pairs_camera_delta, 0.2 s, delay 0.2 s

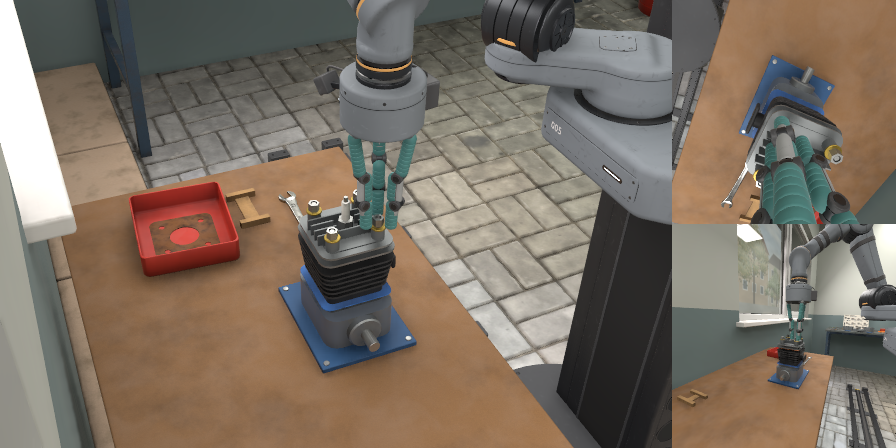R 54 -12 1096, 0 79 61, 1 61 -79, 21. Base. Camera 852, 0 -80 -61

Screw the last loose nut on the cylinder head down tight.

position x=+0 y=+0 z=+0 rotation rx=+0.0 ry=-1.7 rz=-1.3 grip=-21
